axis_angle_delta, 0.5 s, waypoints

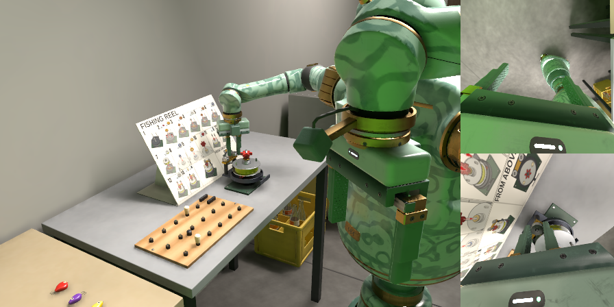R 243 -631 103, 0 0 -100, -100 7 0, 24. L 390 373 400, 0 0 -100, 0 -100 0, 110. Base. Camera 640 707 670, -25 -89 -38, -96 29 -4

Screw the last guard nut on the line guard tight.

right position: 0.0 -0.1 -0.1; rotation: 0.00 0.00 -1.00 58.7; gripper: 1.1
left position: 0.0 -0.1 0.0
base: 0.0 0.0 0.0
